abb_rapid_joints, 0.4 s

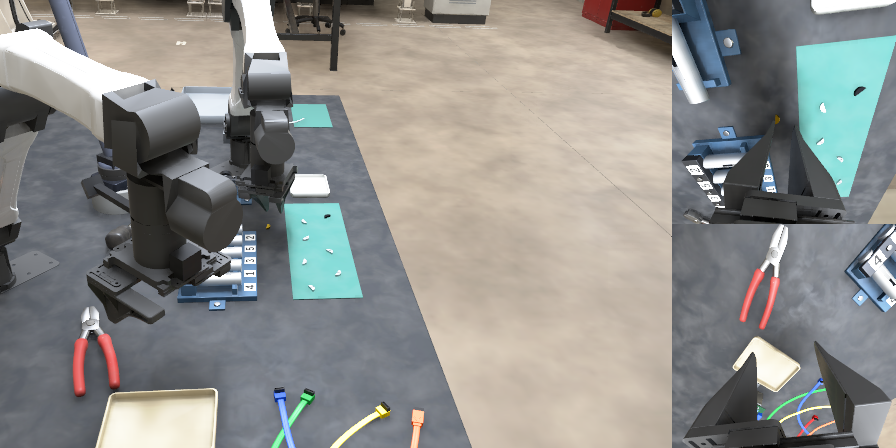R joints -1 31 67 88 88 0, 400 -297 121, -9 4 -100, 1 100 4, 75. L joints 43 16 104 60 90 -25, 290 112 42, 0 0 -100, 92 38 0, 24. Camera 926 -707 588, -46 74 -49, 84 55 5
T_ROB_R: MoveAbsJ [-0.5,30.8,66.5,88.0,87.9,-0.1], vmax, fine, tool0;
T_ROB_R: g_MoveTo 75.0;
T_ROB_L: MoveAbsJ [42.8,16.1,104.1,59.5,90.0,-24.6], vmax, fine, tool0;
T_ROB_L: g_MoveTo 23.9;

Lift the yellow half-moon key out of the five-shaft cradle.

T_ROB_L: MoveAbsJ [44.1,19.5,100.3,60.2,89.9,-16.2], vmax, fine, tool0;
T_ROB_L: g_MoveTo 24.5;
